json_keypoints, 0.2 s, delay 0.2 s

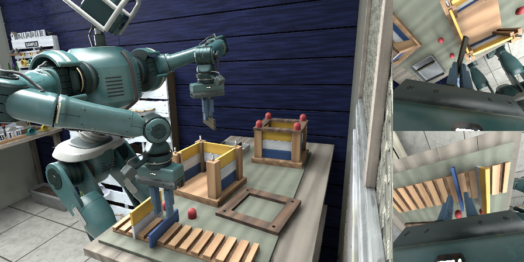R 435 -269 81, 1 0 -100, -100 -1 -1, 26. L 381 114 227, 0 1 -100, -72 -69 -1, 7. Base. Camera 820 -773 451, -47 84 -27, 88 47 -6
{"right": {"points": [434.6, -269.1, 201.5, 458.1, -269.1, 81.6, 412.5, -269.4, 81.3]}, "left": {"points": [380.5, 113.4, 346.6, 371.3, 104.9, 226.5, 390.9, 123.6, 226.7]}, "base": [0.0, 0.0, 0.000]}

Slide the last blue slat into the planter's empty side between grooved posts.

{"right": {"points": [434.2, -269.1, 201.6, 457.8, -269.2, 81.8, 412.1, -269.5, 81.5]}, "left": {"points": [365.4, 207.8, 312.5, 356.7, 205.2, 192.5, 375.2, 212.9, 192.6]}, "base": [0.1, 0.0, 0.000]}
